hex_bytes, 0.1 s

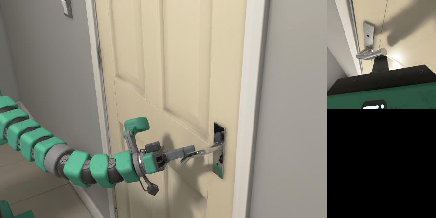R 57 563 867, 96 -27 1, 10 38 92, 0. Camera 1542, -1 45 89, 100 3 0

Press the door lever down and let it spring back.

802806800800800800FFA
